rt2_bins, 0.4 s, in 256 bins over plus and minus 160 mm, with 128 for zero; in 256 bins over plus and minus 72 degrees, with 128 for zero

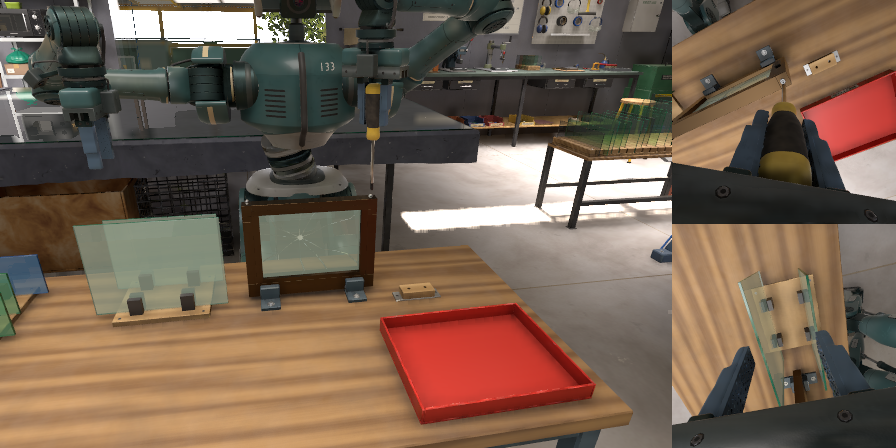R 373 -386 1072, 0 0 -100, -100 1 0, 57. L 395 105 1131, -1 2 -100, 62 78 1, 29. Base. Camera 1179 -109 1279, -90 16 -41, 18 98 1

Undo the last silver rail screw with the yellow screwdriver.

0 128 128 128 128 128 128 124 126 127 128 128 129 37 252 128 128 128
